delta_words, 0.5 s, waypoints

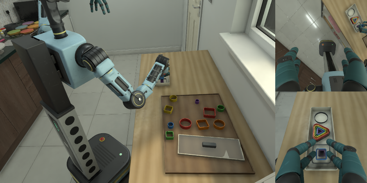R 96 704 1114, 3 77 64, 100 0 -6, 25, tips 19 -21 131, 19 21 131, -19 21 131, -19 -21 131. L -282 298 1314, 0 100 0, 73 0 -68, 112, tips 19 66 131, 19 -66 131, -19 -66 131, -19 66 131. Base. Camera 775, -6 60 79, 99 10 0

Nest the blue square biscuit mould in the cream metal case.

R right 1 down 7 away 3 tipaway 0 close 1t500500500i500500500m500496500r500504499 L near 1 tipaway 0 B500500500
